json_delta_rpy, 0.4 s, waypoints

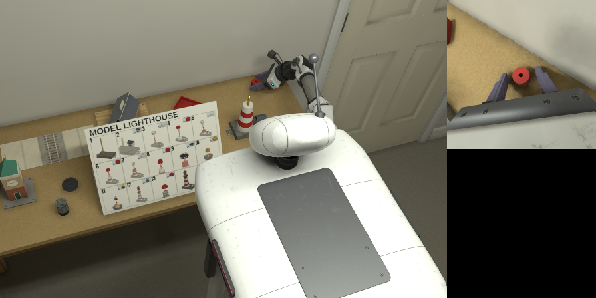R 885 -280 19, 47 53 -71, 75 -67 0, 56. Base. Camera -449 451 1548, 55 -26 -79, -33 -94 7

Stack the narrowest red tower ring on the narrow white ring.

{"arm": {"position": {"x": 0.4, "y": 0.5, "z": -0.1}, "rotation": {"roll": -0.1, "pitch": -0.1, "yaw": 0.0}, "grip": 0.24}, "base": {"forward": -0.1, "left": 0.0, "turn_left": 0.0}}
